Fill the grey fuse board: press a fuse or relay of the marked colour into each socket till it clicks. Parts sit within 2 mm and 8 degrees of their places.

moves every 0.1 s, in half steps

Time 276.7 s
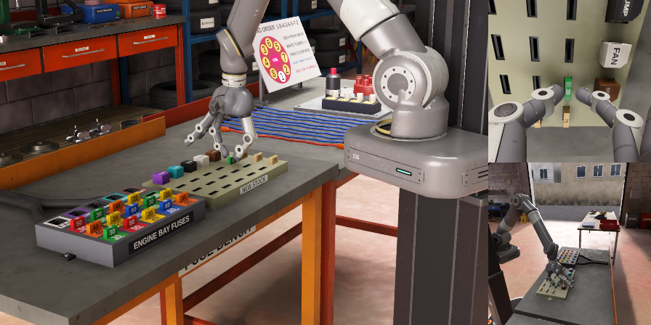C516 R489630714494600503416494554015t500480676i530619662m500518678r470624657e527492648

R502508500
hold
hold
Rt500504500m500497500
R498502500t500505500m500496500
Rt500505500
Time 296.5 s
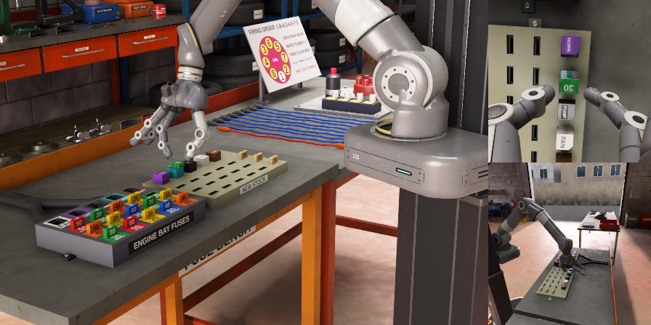C516 R457623692484595473416501554039t500468676i530619662m500530678r470625657e520499649

R500502500
Ri500503497
Ri500507494
R502502500
R502516500
R500528502
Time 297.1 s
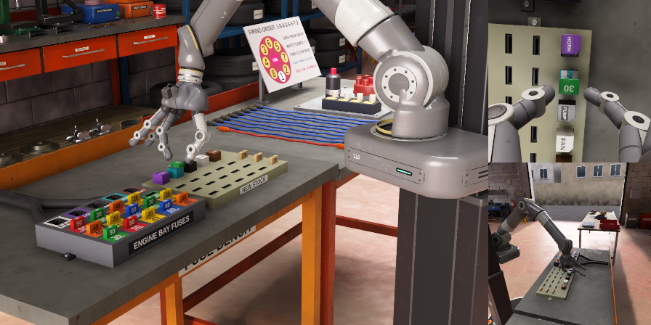C516 R458625692484595474416500554039t500468676i530624658m500530678r470625657e520499650

R500524502
R500514500
hold
hold
hold
Rt500504500m500495500
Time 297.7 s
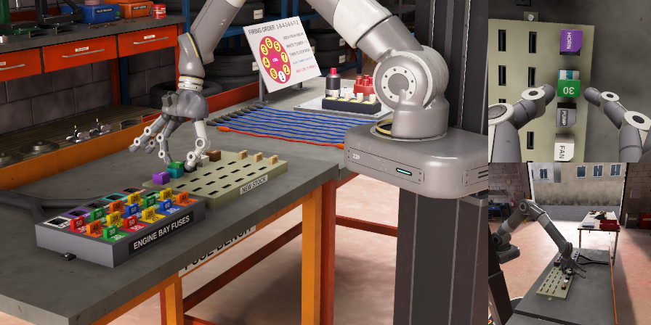C516 R458628692484595474416500554039t500468676i530625657m500530678r470625657e519501651

hold
Rt500504500
Rt500504500m500495500
Rt500504500m500495500
Rt500504500
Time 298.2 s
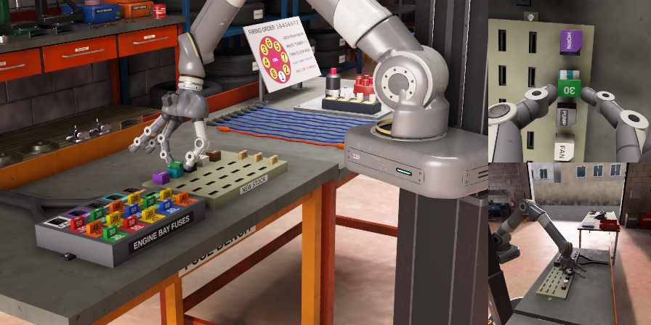C516 R458628692484595474416500554028t500472676i530625657m500524678r470625657e519501651

Rt500501500m500498499
Rt500504498i500498502m500492497r500497503
Rt500507497i500493506m500487495r500493506
Rt500509497i500490508m500486495r500493506
R500496500i500491507r500492506
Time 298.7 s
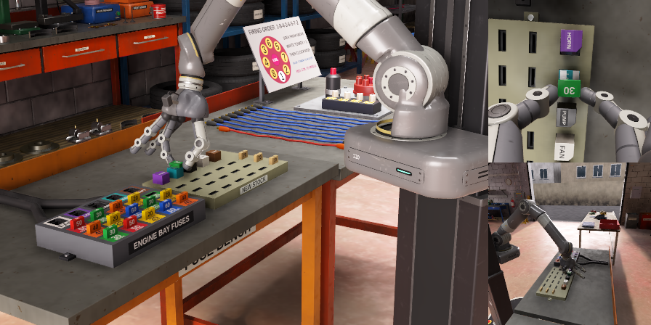C516 R458628692484595474416500554025t500474675i530619662m500522677r470620661e519501651

R500492500i500492506r500492506
R500482500i500492505r500492506
R500474500i500492505r500492505
R500476500i500492505r500492505
Ri500492505r500492505
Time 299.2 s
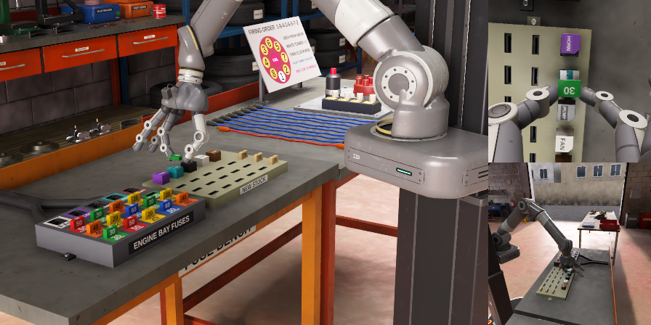C516 R458624692483595474416500554025t500474675i530607670m500522677r470608670e520499650

Ri500492505r500492505
R500500500i500493504r500492504
hold
R500496500
R500492500i500498500r500496501
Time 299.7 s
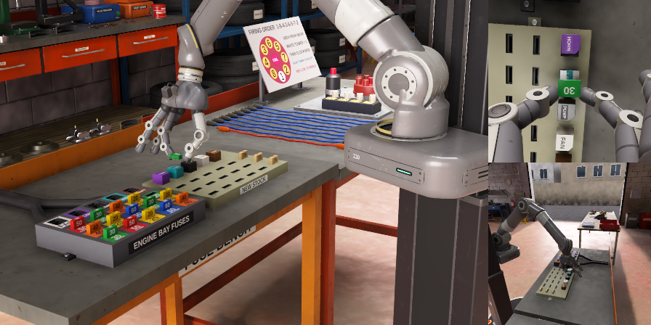C516 R458623692484595474416500554025t500474675i530599675m500522677r470598675e520499650

R500484500
R500472498i500498501r500497501
R494466489508502497500i500498501
R486466474520500487500
R477474459529500481500
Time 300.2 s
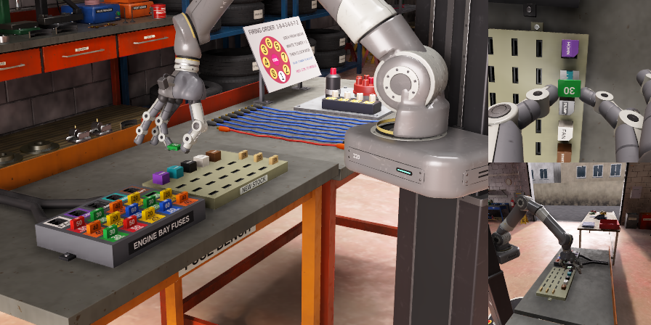C516 R456616690487597480416500554025t500474675i530596676m500522677r470595676e521494643

R470488452533500479500
R470498450533500479500
R470502450533500479500
R470502450533500479500
R470500450533500479500
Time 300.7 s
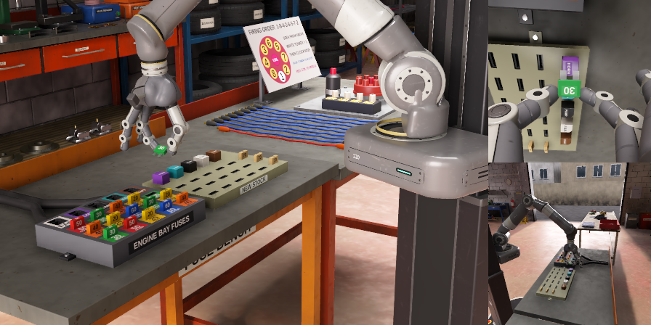C516 R449615677507599510416500555025t500474675i530595676m500522677r470594676e512495619

R471502448533498479500
R469502448533498479500
R472508450533500479500
R472518454533500479500
R478530465526500484500
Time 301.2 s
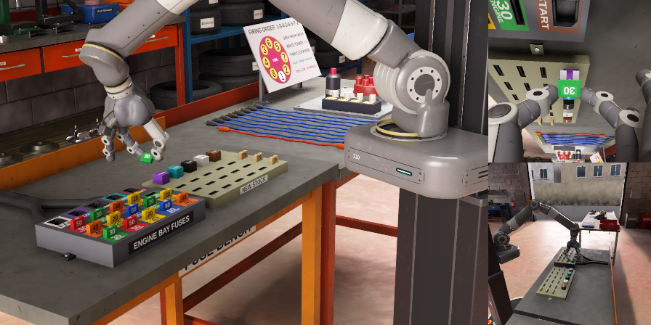C516 R441616665526588540416500555025t500474675i530595676m500522677r470594676e501508597

R489540482
R497540494502500498500
R500532500
R500524498
R502514498
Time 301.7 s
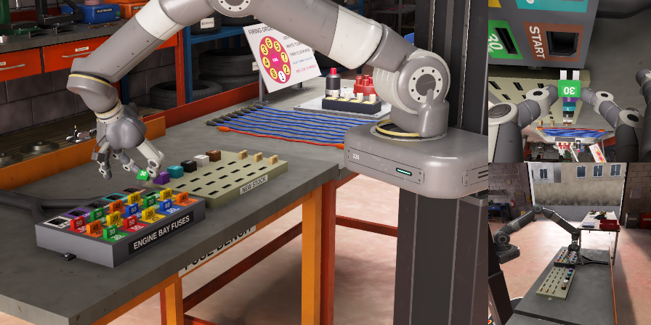C516 R440625662529585544416500555025t500474675i530595676m500522677r470594676e496516594

hold
R500500502
hold
R500500500
hold
R497500496
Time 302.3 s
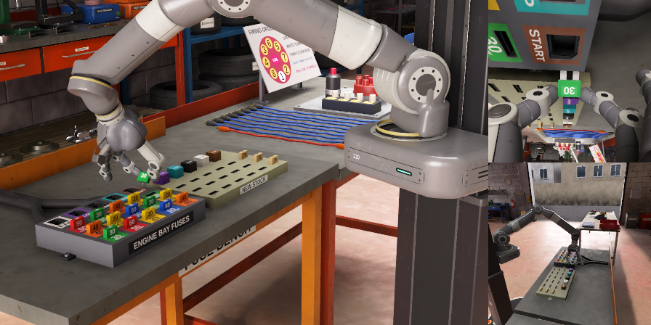C516 R440626662529585544416500555025t500474675i530595676m500522677r470594676e496516594

R495500493
R494498491494500503500
R497494492485500510500
R497490496478500516500
R497490496476500516500
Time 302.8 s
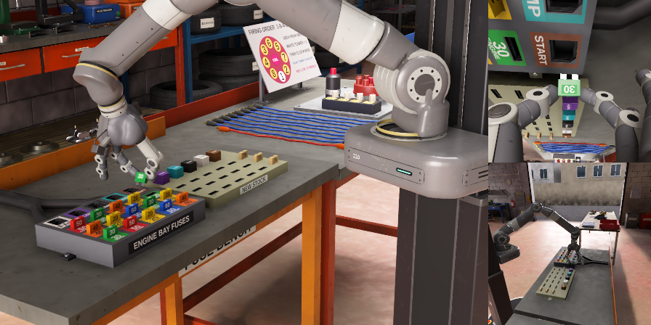C516 R438625660522592533416500555025t500474675i530595676m500522677r470594676e498511598

R497492496476500516500
R497494494474500516500
R497496494474500516500
R497496494474500516500
R497496494476500516500
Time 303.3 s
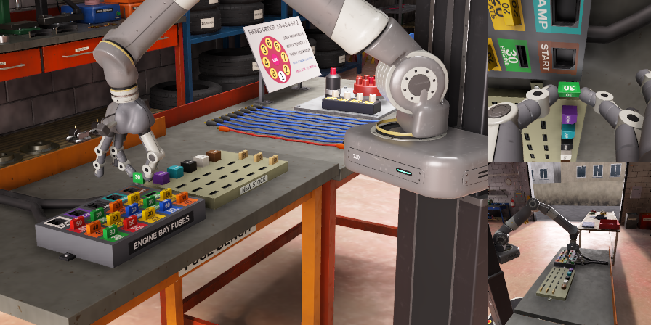C516 R437624658507599511416500554025t500474675i530595676m500522677r470594676e505502610

R497498494476500516500
R497492496480500511500
R500482502
R502482500496500503500
R502490500
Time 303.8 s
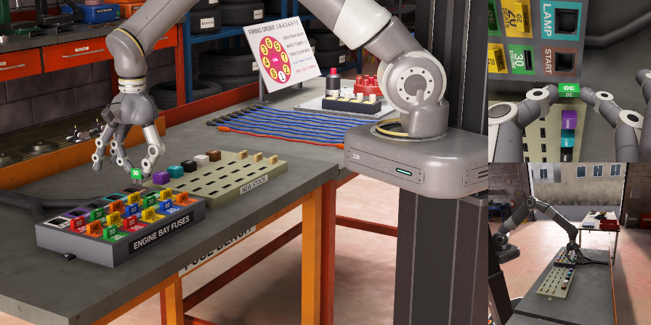C516 R437621657500600500416500554025t500474675i530595676m500522677r470594676e509497617

hold
hold
hold
R500496500502516500500
R500494500502530500500
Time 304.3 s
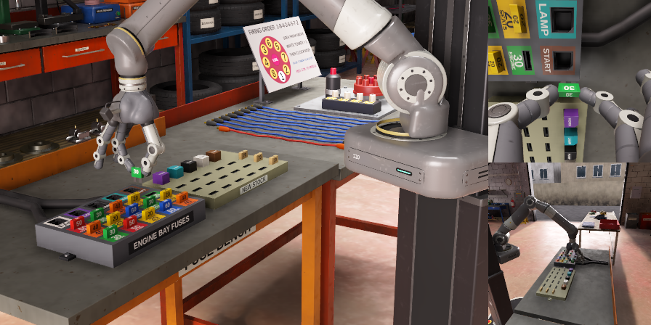C516 R437620658500600501421500561025t500474675i530595676m500522677r470594676e509497617

R499490496502532500500
R501486496502534500500
R505484491502534498500
R508486487502532498500
R509488482504532499500
